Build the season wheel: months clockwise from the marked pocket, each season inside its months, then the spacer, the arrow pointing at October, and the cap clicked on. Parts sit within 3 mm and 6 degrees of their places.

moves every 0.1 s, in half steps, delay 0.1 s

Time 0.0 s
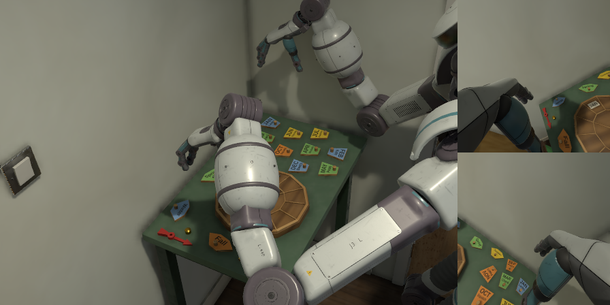C538 R532720649501600500409501542119t521486652i530630654m506630655e614757615 L473724517500600500591500458119t521514652i530370654m506370654e510715402

hold
Le504518509
Le509544525
Le514562536
L501500502e517566543
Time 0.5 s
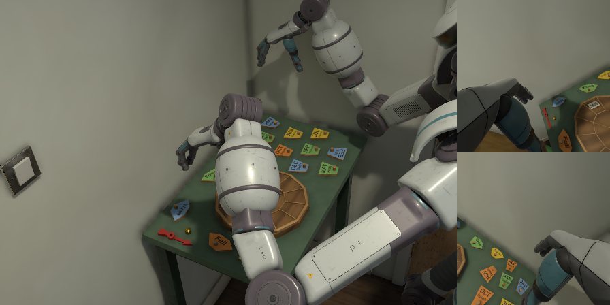C538 R532720648501600500409501542119t521486652i530630654m506630655e614757615 L473724517500600500591500458119t521514652i530370654m506370654e511719404

Le519564546
Le520564550
Le520564555
L501500502e522562558
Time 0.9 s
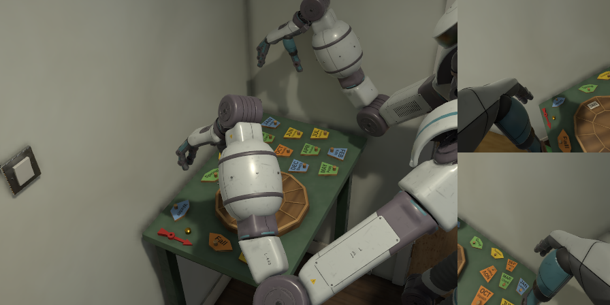C538 R532720649501600500409501542119t521486652i530630654m506630655e614757615 L473724517501600500591500458119t521514652i530370654m506370654e515733413

Le523558562
L499498503e526554563
Le527552565
Le523542556
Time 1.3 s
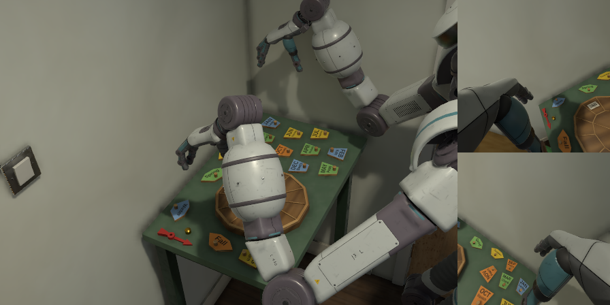C538 R532720649501600500409501542119t521486652i530630654m506630655e614757615 L473724517501600500591500458119t521514652i530370654m506370654e520746425

hold
hold
hold
hold
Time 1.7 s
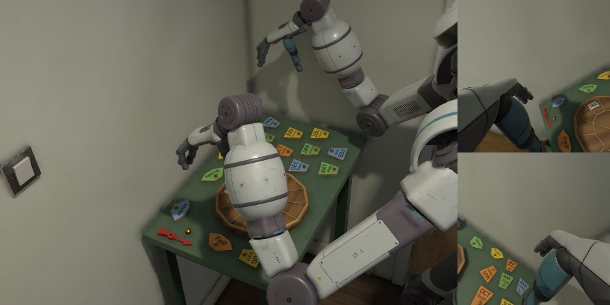C538 R532720649501600500409501542119t521486652i530630654m506630655e613757615 L473724518500600500591500458119t521514652i530370654m506370654e523751432

hold
hold
Ri498500500m500488500
Ri495500500m500458491
Ri493500499m501434464
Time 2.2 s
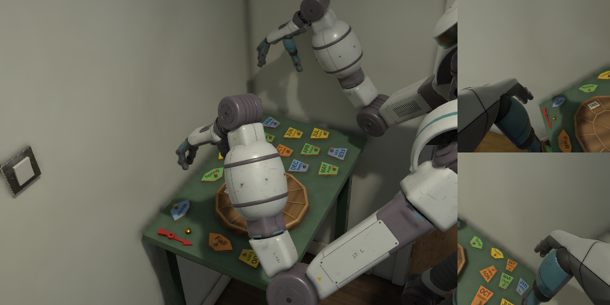C538 R532720649501600500409501542118t521486652i529630654m506621654e614757615 L473724518500600500591500458119t521514652i530370654m506370654e523751432

Ri494500499m503443446
Rm501472457
Rm501493480
Rm501497491
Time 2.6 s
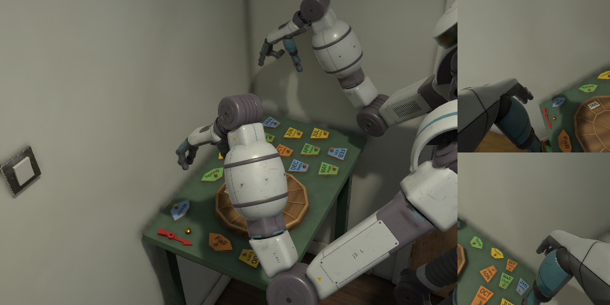C538 R532720649501600500409501542086t521486652i522629653m508556603e614757615 L473724518500600500591500458119t521514652i530370654m506370654e523751432

Rm500499494
hold
B500503499
B499507499
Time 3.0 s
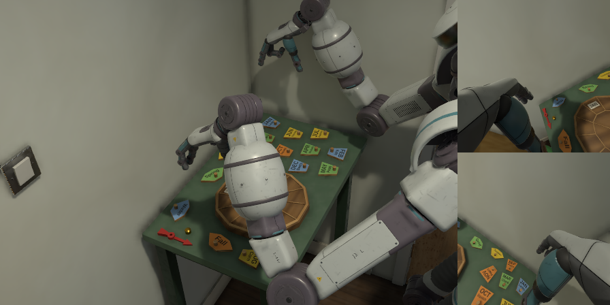C538 R532720649501600500409501542085t521486652i522629653m508554594e614757615 L473724518500600500591500458119t521514652i530370654m506370654e523751432

B499512498
B499517497
B498522495
B498526495
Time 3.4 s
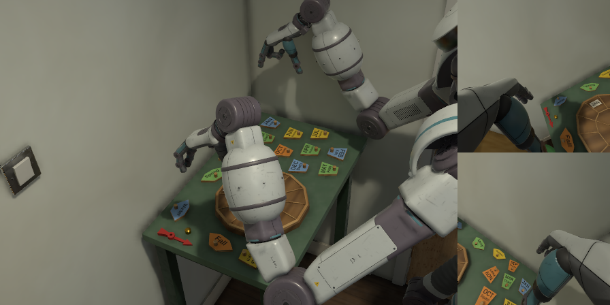C538 R531720644501600500410501543085t521486652i522629653m508554593e613757611 L471724514500600500590500457119t521514652i530370654m506370654e521751429

B498529494
B498532494
B497535493
B497537493
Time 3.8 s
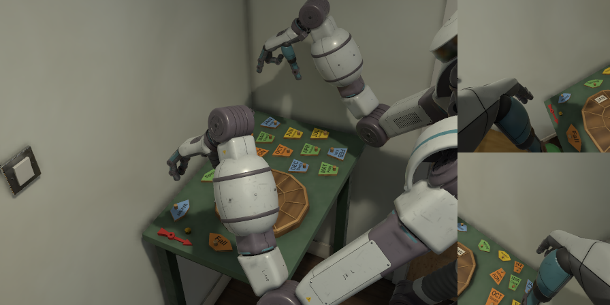C538 R530720636501600500410501544085t521486652i522629653m508554593e610757600 L468724506500600500590500456119t521514652i530370654m506370654e516751420

B497537492
B497538492
B497538492
B497537493
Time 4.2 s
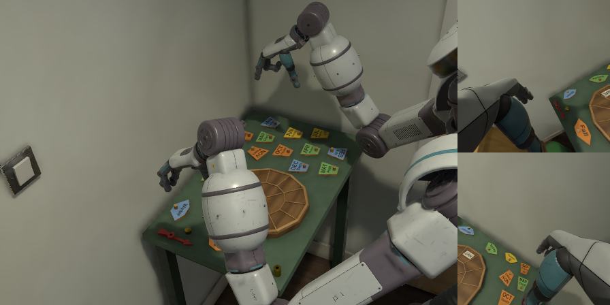C538 R527720623501600500411500546085t521486652i522629653m508554593e607757586 L462724495500600500589500454119t521514652i530370654m506370654e509751408

B497536493
B497534493
B498531494
B498528495
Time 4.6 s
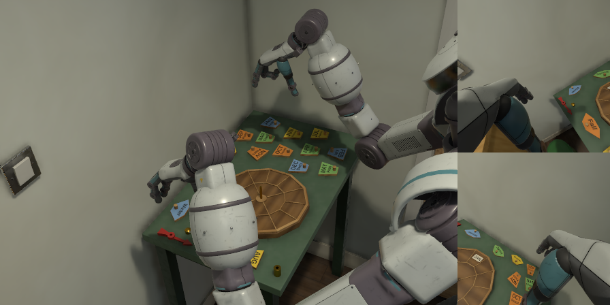C538 R524720610501600500413501549085t521486652i522629653m508554593e604757572 L456724483500600500587500451119t521514652i530370654m506370654e501751396

B498524495
L501500502 B498520495
B499516497
B499511498
